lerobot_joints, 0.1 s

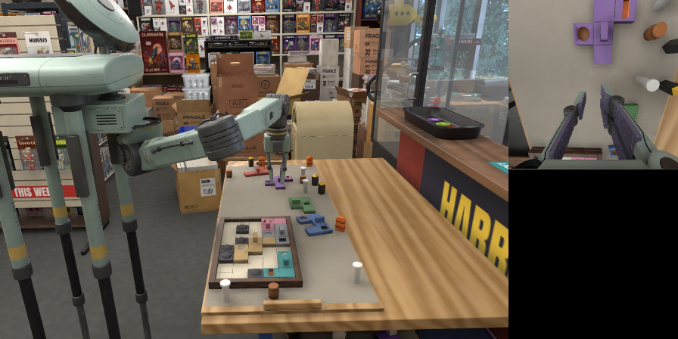R joints 47 107 -81 115 -71 92 -21, 642 99 79, -1 -1 -100, 100 1 -1, 24. Torso joints 618. Base. Camera 565 -1132 550, 0 94 -34, 100 -1 -2
{"j1.pos": 46.5, "j2.pos": 106.9, "j3.pos": -80.8, "j4.pos": 114.5, "j5.pos": -70.6, "j6.pos": 91.5, "j7.pos": -21.0, "grip.pos": 20, "t1.pos": 618.1, "forward.pos": 0.0, "left.pos": 0.0, "turn_left.pos": 0.0}

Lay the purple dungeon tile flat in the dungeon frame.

{"j1.pos": 36.2, "j2.pos": 107.6, "j3.pos": -83.5, "j4.pos": 109.5, "j5.pos": -71.3, "j6.pos": 90.1, "j7.pos": -16.5, "grip.pos": 20, "t1.pos": 618.1, "forward.pos": -0.2, "left.pos": -0.2, "turn_left.pos": 0.0}
